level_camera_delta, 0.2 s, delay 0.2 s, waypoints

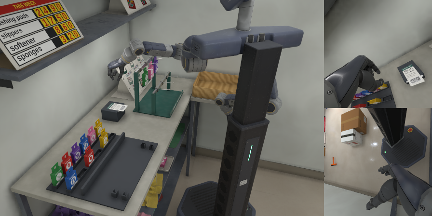R 538 965 1427, 87 43 25, -20 76 -62, 96, tips 15 -12 123, 21 106 124, 4 106 125, -13 107 122, -28 104 102. L -250 624 1370, -10 99 3, 98 11 -19, 7, tips 15 -31 124, 16 -63 126, 6 -43 74, -10 -40 66, -21 -39 59. Base. Camera 944, 1 51 86, 100 -1 0

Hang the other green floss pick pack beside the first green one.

R500500500500500500500 L457531414501501501500t500499500i500500500m500500500r500500500l500500500 B500500500
